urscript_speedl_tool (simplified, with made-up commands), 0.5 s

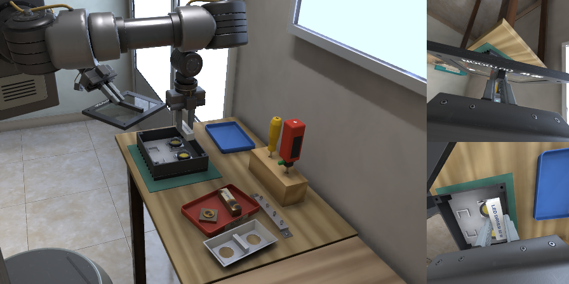R -53 569 1057, 0 100 1, 89 -1 45, 25. L -276 536 1154, 70 58 -42, 50 1 86, 11. Base. Camera 658, 3 50 86, 100 -6 0

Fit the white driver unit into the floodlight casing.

right: speedl(in_tool([-0.039, -0.167, -0.001, 0.01, 0.00, 0.07]), a=5)
right: rq_move(203)
left: speedl(in_tool([0.000, 0.000, 0.000, 0.00, 0.00, 0.00]), a=5)
left: rq_move(255)
set_base([0.000, 0.000, 0.000])
